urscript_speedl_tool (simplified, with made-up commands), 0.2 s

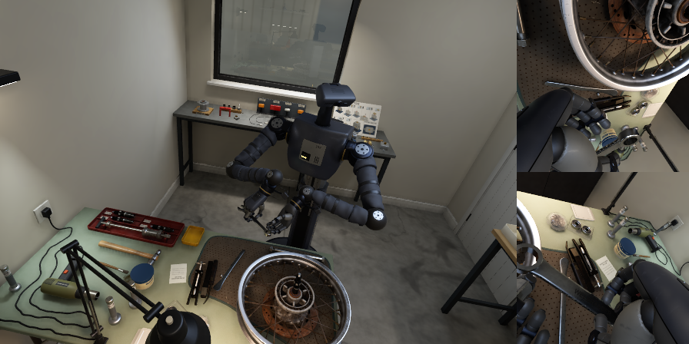R 70 889 974, 0 100 0, -81 0 -58, 5, tips 18 32 106, 18 61 108, 6 44 68, -10 41 61, -22 40 55. L 156 873 924, -81 0 -59, 0 -100 0, 32, tips 15 -24 124, 21 -70 126, 4 -70 126, -13 -71 122, -27 -72 109. Base. Camera 1157, 6 54 84, 99 -11 0

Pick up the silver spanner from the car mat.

right: speedl(in_tool([0.000, 0.000, 0.000, 0.00, 0.00, 0.00]), a=5)
right: rq_move(255)
right: set_thumb([0.001, 0.010, 0.000])
right: set_index([0.000, -0.006, 0.000])
right: set_middle([0.000, 0.000, -0.006])
right: set_ring([0.000, 0.005, -0.005])
right: set_little([-0.004, 0.000, -0.005])
left: speedl(in_tool([-0.087, -0.022, 0.051, 0.00, 0.02, 0.00]), a=5)
left: rq_move(170)
left: set_thumb([0.000, 0.000, 0.000])
left: set_index([0.000, 0.000, 0.000])
left: set_middle([0.000, 0.000, 0.000])
left: set_ring([0.000, 0.000, 0.000])
left: set_little([0.000, 0.000, 0.000])
set_base([0.000, 0.000, 0.00])
